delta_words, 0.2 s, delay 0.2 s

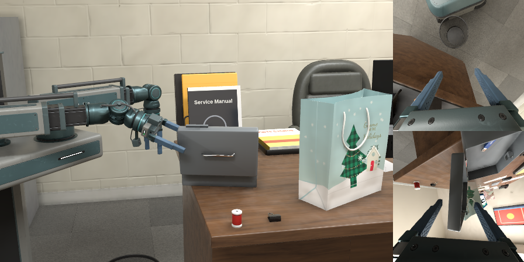R -40 390 1379, 91 38 -18, 30 -29 91, 80. L -187 537 1799, 0 100 0, -65 0 76, 80. Camera 556, 0 25 97, 100 1 0

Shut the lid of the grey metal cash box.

R right 36 up 39 near 18 tipnear 11 ccw 9 tipright 8 L right 0
